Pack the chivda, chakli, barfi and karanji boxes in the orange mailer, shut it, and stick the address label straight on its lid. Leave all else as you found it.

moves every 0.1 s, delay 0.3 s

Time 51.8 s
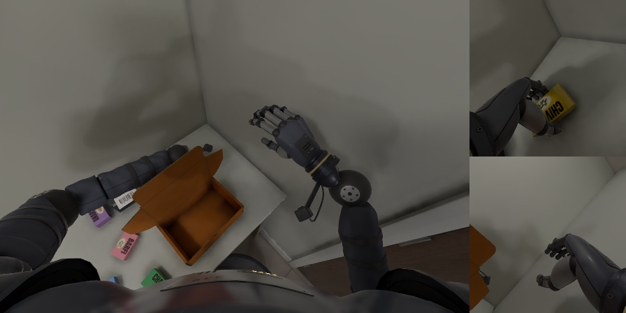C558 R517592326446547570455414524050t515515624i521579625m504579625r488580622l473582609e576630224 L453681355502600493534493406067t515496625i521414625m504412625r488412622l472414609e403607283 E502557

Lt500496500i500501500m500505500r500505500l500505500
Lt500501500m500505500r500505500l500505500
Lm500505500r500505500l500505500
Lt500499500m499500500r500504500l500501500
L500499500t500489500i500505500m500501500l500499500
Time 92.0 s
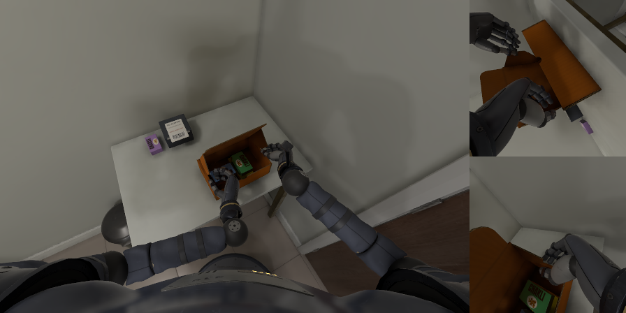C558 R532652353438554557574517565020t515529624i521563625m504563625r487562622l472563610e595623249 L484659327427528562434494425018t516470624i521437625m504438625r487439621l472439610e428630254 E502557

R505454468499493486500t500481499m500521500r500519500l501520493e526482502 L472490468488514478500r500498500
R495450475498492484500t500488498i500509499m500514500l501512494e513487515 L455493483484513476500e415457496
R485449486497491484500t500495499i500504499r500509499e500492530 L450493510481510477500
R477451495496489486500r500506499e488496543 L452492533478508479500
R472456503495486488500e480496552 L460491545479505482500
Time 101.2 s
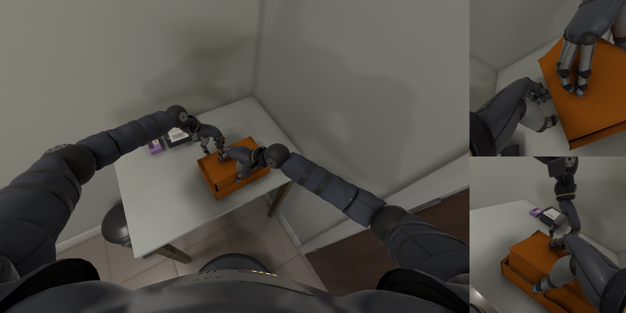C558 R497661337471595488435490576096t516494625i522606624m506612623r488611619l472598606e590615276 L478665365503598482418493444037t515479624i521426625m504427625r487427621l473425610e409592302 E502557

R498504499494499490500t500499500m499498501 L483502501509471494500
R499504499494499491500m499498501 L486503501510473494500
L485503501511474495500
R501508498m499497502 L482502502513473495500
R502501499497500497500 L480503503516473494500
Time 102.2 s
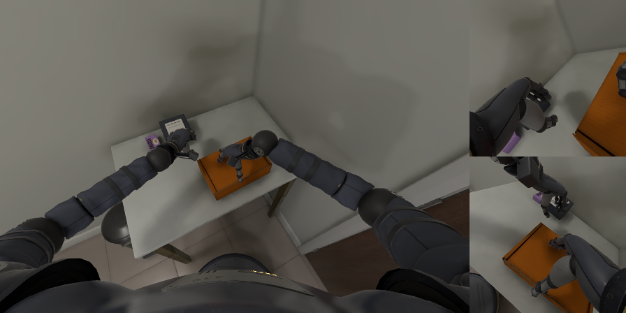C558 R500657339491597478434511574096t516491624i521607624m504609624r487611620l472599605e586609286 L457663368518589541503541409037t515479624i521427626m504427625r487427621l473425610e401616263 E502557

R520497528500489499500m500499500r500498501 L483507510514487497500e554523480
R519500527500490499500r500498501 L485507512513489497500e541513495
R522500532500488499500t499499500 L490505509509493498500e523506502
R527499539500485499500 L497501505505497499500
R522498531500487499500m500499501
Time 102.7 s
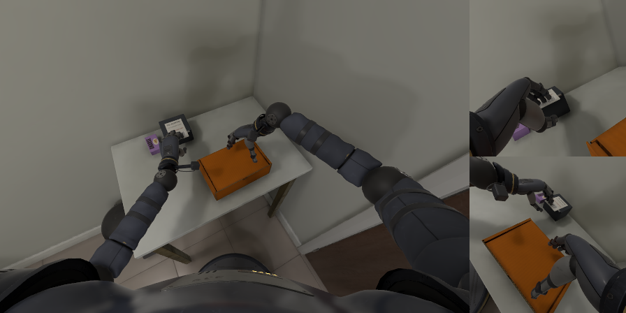C558 R510653353497597476420513559096t516489623i521606624m504607625r487608621l473601604e586602293 L447665372510573568529563428037t515479624i521427626m504427625r487427621l473425610e422629247 E502557

R510499514
Rm500499500
hold
hold
hold
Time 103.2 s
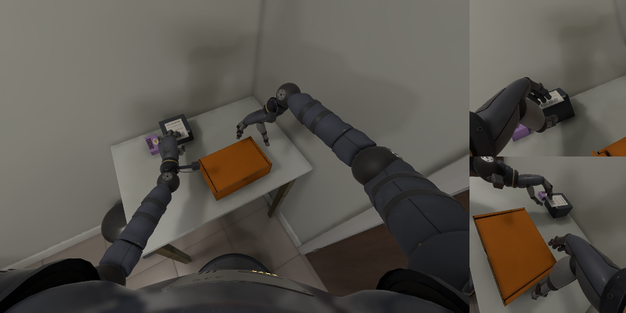C558 R520653366503597475411514543096t515488623i521606624m504607626r487607622l473601604e579595301 L446665374508568573533567433037t515479624i521427626m504427625r487427621l473425610e428631247 E502557

R500501500
R501501500
L501500500
hold
hold
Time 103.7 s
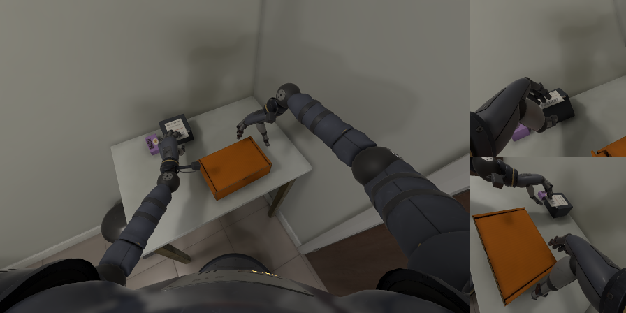C558 R520653366503597476411514543096t515488623i521606624m504606625r487607622l473601604e579595301 L446665374508568573533567433037t515479624i521427626m504427625r487427621l473425610e428631248 E502557

hold
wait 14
L495500507t500495500i500507500m500505500r500505500l500504500
L491500513
L491499514i501507499m500505500
L494500512t500496500i501507499m500505500r500505500l500504500
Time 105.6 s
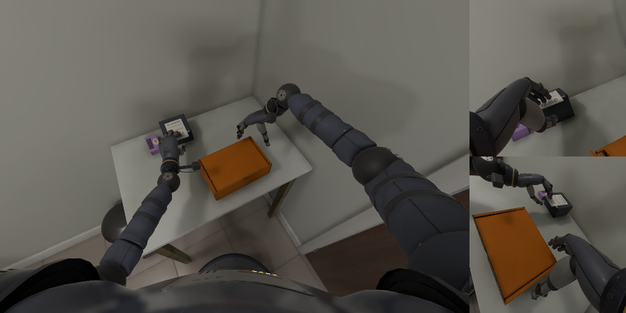C558 R520653366503597476411514544096t515488623i521606624m504606625r487607622l473601604e579595302 L446665374508568573533567433036t515479624i520427626m504427625r487427621l473425610e428631249 E502557

L497500507t500497500i500506500m500505500l500505500
Lt500497500m500505500r500504500
L500499499t500496500i500504500m500505500r500505500l500506500
Lt500496500i500506500m500505500l500506500
Lt500496500i500506500m500505500r500505500l500506500
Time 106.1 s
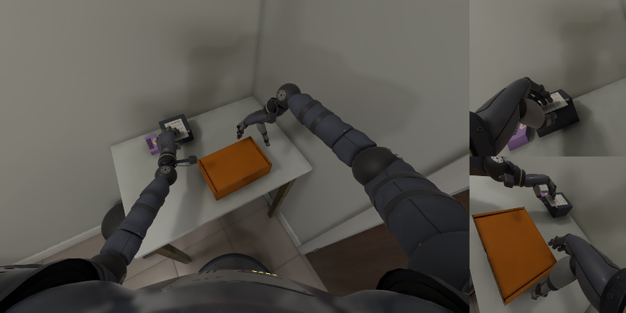C558 R520653366503597476411514544096t515488623i521606624m504606625r487607622l473601604e579595301 L442665380509568573533567433021t515472624i521438625m504435625r487434621l473431610e427630253 E502557

L500500500t500496500i500506500m500501500r501500500l500506500
L500500500t500495500i500506499r500499500l500506500
Lt500499500i500504500m500502499r500501500l500507500
L499499501t500495499i500502499m500504499r500501500l500506500
Lt501491497i500503498m500505498
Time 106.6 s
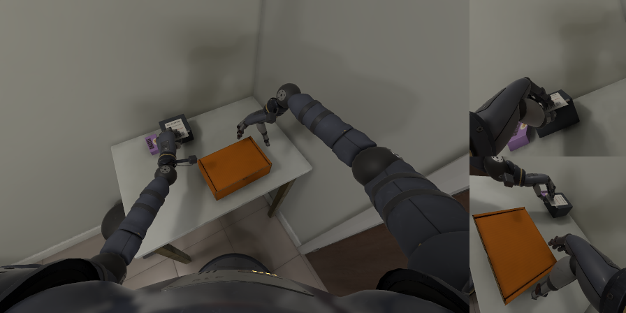C558 R520653366503597476411514544096t515488623i521606624m504606625r487607622l473601604e579595302 L442665380508568573532567434011t515469625i521445626m504440626r487438622l473440610e427630254 E502557

Lr500502499
Lt500490497i499504498m500505498l500502499
Lt500493498i499505498m501506498
L500501500t500493498i499506498
L500499499t500492498i500507498
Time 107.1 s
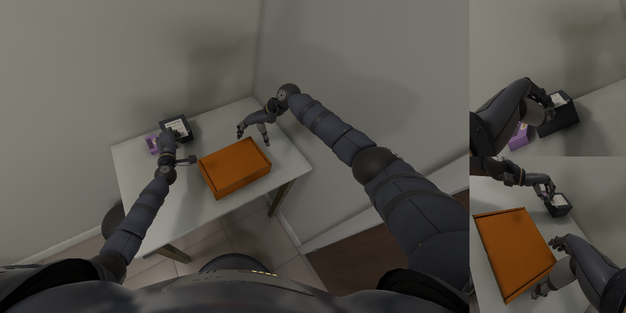C558 R520653366503597476411514544096t515488623i521606624m504606625r487607622l473601604e579595302 L442664380508568573533567434004t516464624i521449625m504441626r488439622l472447610e427630253 E502557

L501497497499500500500
L502494495i499508497
L504490493t500492498i499509497m500504499l500501500
L504482491
L503474493t500497499i500506498m499501500
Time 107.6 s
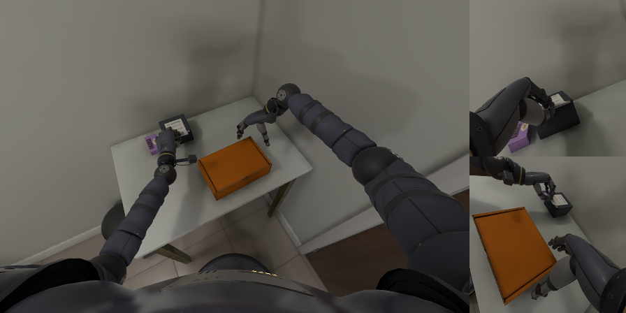C558 R520653366503597476411514544096t515488623i521606624m504606625r487607622l473601604e579595301 L442663380508568573533567433000t516462623i521449625m505444625r487440621l472449609e427630252 E502557

L503466495
L504458495501500500500
L511455492503499501500t501498499i499504498r500499500e487496499
L520459488505497501500t501499500i499503499m500499501e503501496
L535477481506496501500e527509487
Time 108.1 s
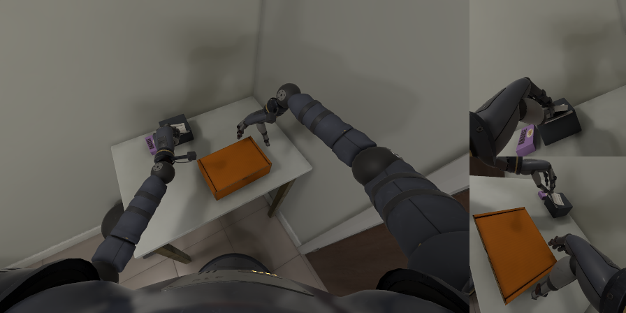C558 R520653366503597476411514544096t515488623i521606624m504606625r487607622l473601604e579595302 L444649376508568573533567433000t515462623i521451625m504446625r487440621l473450609e421629249 E502557

L548496475507496502500t501497500m501501500e536510483
L554504472507496501500t501495499e522505491
L555504471506496500500t501494498i500504498m500502499e508501502
L553504472506497499500t501493497i500506497e507501509
L553505472505498499500t501492497m500502498e510501514
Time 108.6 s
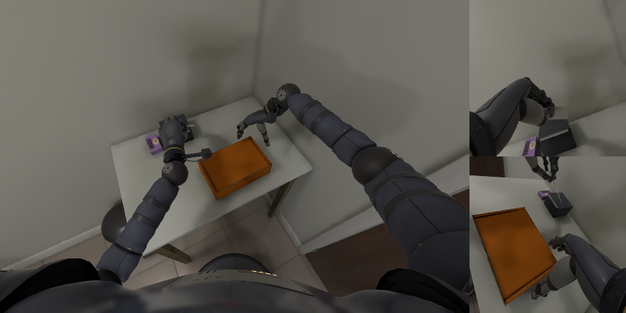C558 R520653366503597476411514544096t515488623i521606624m504606625r487607622l473601604e579595302 L461636366502561579535574442000t515462624i521451625m504445625r487439621l473450609e430632243 E502557

L554506471504499499500i499507497e520502508
L553507470504499499500t501492498m500503499l500501500e530503497
L550509467502501498500t501494498m500502500
L544510466501503497500t501496499i499506498
L525507478501502497500
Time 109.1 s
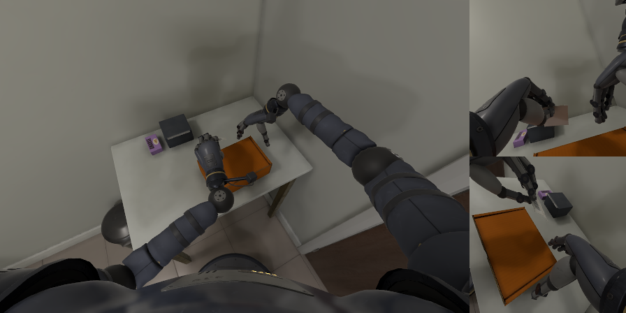C558 R520653366503597476411514543096t515488623i521606624m504606625r487607622l473601604e580595301 L488638352499553585538578451000t515461623i521451625m504446624r487439621l473450609e436632247 E502557

L507502493t501495499
L500501501
hold
Lt501493498i500506498
hold
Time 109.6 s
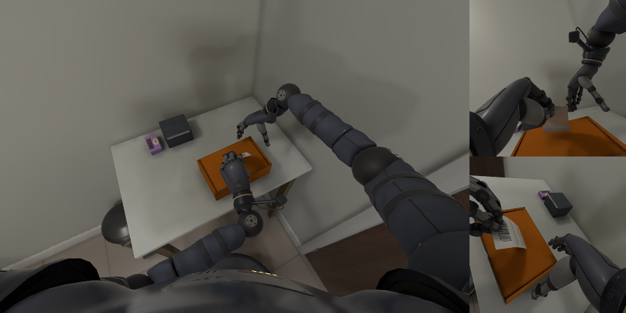C558 R520653366503597476411514544096t515488623i521606624m504606625r487607622l473601604e579595302 L506642339502550586541578453000t515462624i520452625m504447625r487439621l473451609e446633243 E502557

hold
hold
hold
hold
hold
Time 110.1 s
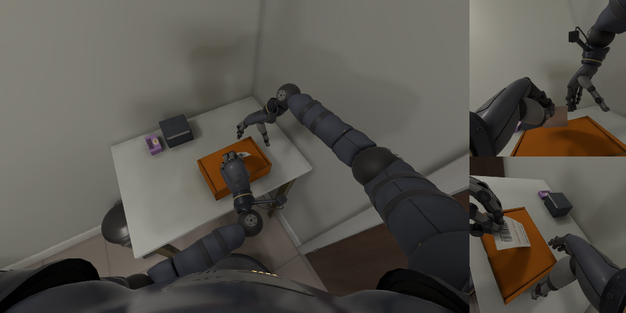C558 R520653366503597476411514544096t515488623i521606624m504606625r487607622l473601604e579595302 L506642339503551586541578453000t515462624i521452625m504447625r487439621l473451609e446633243 E502557

hold
hold
hold
hold
hold
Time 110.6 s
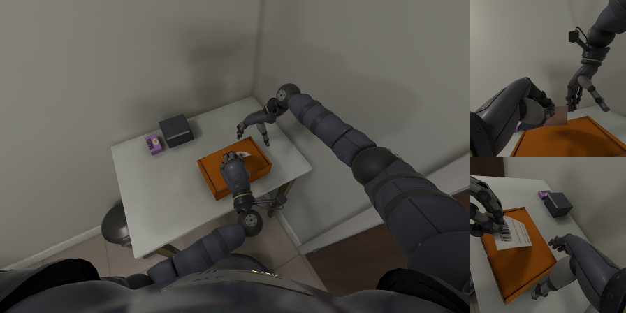C558 R520653366503597476411514544096t515488623i521606624m504606625r487607622l473601604e579595301 L506642339503551586541578453000t515462624i521452625m504447625r487439621l473451609e446633243 E502557

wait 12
Lt502493498i499507497m500502500
hold
hold
hold
hold
hold
hold
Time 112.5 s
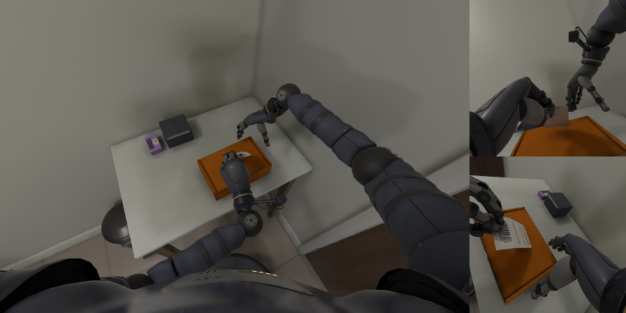C558 R520653366503597476411514544096t515488623i521606624m504606625r487607622l473601604e579595301 L506642339503551586541578453000t515462624i520452625m504447626r487439621l473451609e446633243 E502557

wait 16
L495497507496497496500
L490494516491493491500
L488493519490492489500
L489494518491492489500e510499510
L493496511495495493500e504499510
hold
L499500499
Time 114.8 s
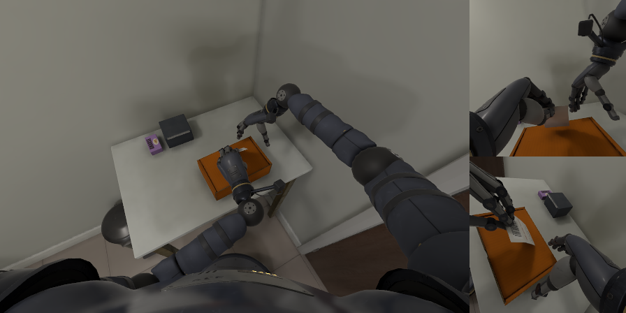C558 R520653366503597476411514544096t515488623i521606624m504606625r487607622l473601604e579595302 L502640344502559581553568449000t515462624i520452625m504447626r487439621l473451609e451633243 E502557

hold
hold
hold
hold
hold
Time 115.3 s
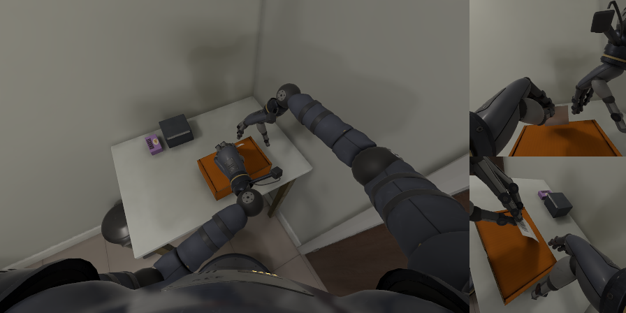C558 R520653366503597476411514544096t515488623i521606624m504606625r487607622l473601604e579595302 L500639347502562578559562449000t515462624i520452625m504447626r487439621l473451609e452633246 E502557

L497500507495500498500e497500509
L494501512490500495500e494499516
R499500499 L494502511492500496500e495499512
R498500498 L497504505496501498500
R497500495 L502505496
R495500493 L507508487
